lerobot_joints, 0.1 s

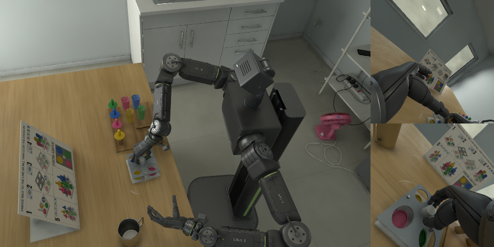R joints 106 13 -119 103 59 -53 88, 516 45 77, -1 0 -100, 95 32 -1, 29, tips 12 18 104, 21 60 105, 5 59 105, -8 35 48, -18 34 44. L joints -65 72 53 120 10 20 156, 450 334 230, 35 -94 0, -94 -35 0, 81, tips 13 10 103, 18 -89 104, 3 -90 105, -11 -90 102, -24 -88 86. Torso joints 714. Base. Camera 504 796 1260, -14 -62 -77, -99 13 8
{"right_j1.pos": 106.1, "right_j2.pos": 13.3, "right_j3.pos": -118.9, "right_j4.pos": 102.9, "right_j5.pos": 58.8, "right_j6.pos": -53.0, "right_j7.pos": 87.7, "right_grip.pos": 36, "right_thumb_x.pos": 12.1, "right_thumb_y.pos": 18.0, "right_thumb_z.pos": 104.1, "right_index_x.pos": 20.7, "right_index_y.pos": 59.8, "right_index_z.pos": 105.3, "right_middle_x.pos": 4.6, "right_middle_y.pos": 59.1, "right_middle_z.pos": 104.6, "right_ring_x.pos": -8.4, "right_ring_y.pos": 35.0, "right_ring_z.pos": 48.4, "right_little_x.pos": -18.3, "right_little_y.pos": 33.9, "right_little_z.pos": 44.1, "left_j1.pos": -65.0, "left_j2.pos": 71.8, "left_j3.pos": 52.7, "left_j4.pos": 119.5, "left_j5.pos": 9.9, "left_j6.pos": 19.7, "left_j7.pos": 155.5, "left_grip.pos": 100, "left_thumb_x.pos": 12.7, "left_thumb_y.pos": 10.4, "left_thumb_z.pos": 103.3, "left_index_x.pos": 17.7, "left_index_y.pos": -89.1, "left_index_z.pos": 104.2, "left_middle_x.pos": 3.3, "left_middle_y.pos": -89.6, "left_middle_z.pos": 105.2, "left_ring_x.pos": -10.5, "left_ring_y.pos": -90.1, "left_ring_z.pos": 102.1, "left_little_x.pos": -23.6, "left_little_y.pos": -87.9, "left_little_z.pos": 85.7, "t1.pos": 714.2, "forward.pos": 0.0, "left.pos": 0.0, "turn_left.pos": 0.0}

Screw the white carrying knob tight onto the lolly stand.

{"right_j1.pos": 107.2, "right_j2.pos": 18.0, "right_j3.pos": -121.9, "right_j4.pos": 100.6, "right_j5.pos": 71.1, "right_j6.pos": -31.6, "right_j7.pos": 50.6, "right_grip.pos": 37, "right_thumb_x.pos": 12.7, "right_thumb_y.pos": 17.6, "right_thumb_z.pos": 104.3, "right_index_x.pos": 19.7, "right_index_y.pos": 60.6, "right_index_z.pos": 105.3, "right_middle_x.pos": 4.6, "right_middle_y.pos": 60.0, "right_middle_z.pos": 104.6, "right_ring_x.pos": -8.4, "right_ring_y.pos": 34.0, "right_ring_z.pos": 53.4, "right_little_x.pos": -18.1, "right_little_y.pos": 33.4, "right_little_z.pos": 48.2, "left_j1.pos": -65.2, "left_j2.pos": 71.7, "left_j3.pos": 52.9, "left_j4.pos": 119.4, "left_j5.pos": 9.8, "left_j6.pos": 19.8, "left_j7.pos": 155.7, "left_grip.pos": 100, "left_thumb_x.pos": 12.7, "left_thumb_y.pos": 10.3, "left_thumb_z.pos": 103.3, "left_index_x.pos": 17.7, "left_index_y.pos": -89.0, "left_index_z.pos": 104.3, "left_middle_x.pos": 3.3, "left_middle_y.pos": -89.5, "left_middle_z.pos": 105.2, "left_ring_x.pos": -10.5, "left_ring_y.pos": -90.1, "left_ring_z.pos": 102.1, "left_little_x.pos": -23.7, "left_little_y.pos": -87.9, "left_little_z.pos": 85.7, "t1.pos": 713.6, "forward.pos": 0.0, "left.pos": -0.2, "turn_left.pos": 0.0}
